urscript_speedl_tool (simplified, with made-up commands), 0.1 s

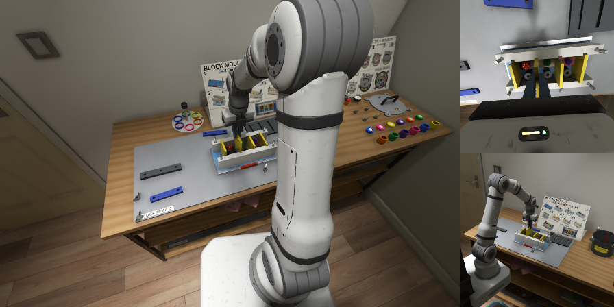R 28 532 535, 0 100 0, 95 0 30, 7. Base. Camera 678, 0 77 63, 100 0 0

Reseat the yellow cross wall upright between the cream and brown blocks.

speedl(in_tool([0.001, 0.000, 0.042, 0.00, 0.00, 0.00]), a=5)
rq_move(255)
set_base([0.000, 0.000, 0.00])
